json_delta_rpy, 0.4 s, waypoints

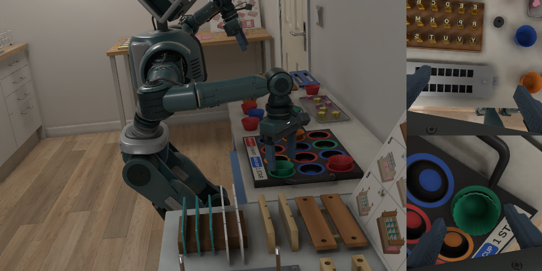R 341 -537 911, 0 1 -100, -71 -70 -1, 77. L 336 299 1068, 37 -6 -93, -16 -99 1, 110. Base. Camera 174 -1610 1403, -3 94 -35, 100 -1 -10

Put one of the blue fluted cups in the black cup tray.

{"right": {"position": {"x": 47.1, "y": 149.3, "z": 19.1}, "rotation": {"roll": -0.1, "pitch": 0.1, "yaw": 0.2}, "grip": 0.98}, "left": {"position": {"x": 0.1, "y": 0.0, "z": 0.0}}, "base": {"forward": -0.2, "left": -0.2, "turn_left": 0.0}}
